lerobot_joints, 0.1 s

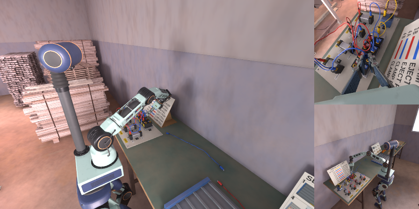R joints -13 62 25 56 16 76 -109, 515 403 140, -42 48 -77, 75 66 0, 12. Torso joints 369. Base. Camera -15 -695 818, 45 78 -43, 86 -50 -2
{"j1.pos": -12.8, "j2.pos": 61.9, "j3.pos": 25.2, "j4.pos": 55.8, "j5.pos": 16.5, "j6.pos": 75.6, "j7.pos": -109.3, "grip.pos": 9, "t1.pos": 368.5, "forward.pos": 0.0, "left.pos": 0.0, "turn_left.pos": 0.0}

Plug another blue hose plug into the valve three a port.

{"j1.pos": -12.5, "j2.pos": 62.3, "j3.pos": 25.4, "j4.pos": 56.0, "j5.pos": 16.7, "j6.pos": 75.3, "j7.pos": -109.7, "grip.pos": 0, "t1.pos": 368.6, "forward.pos": 0.0, "left.pos": -0.2, "turn_left.pos": 0.0}
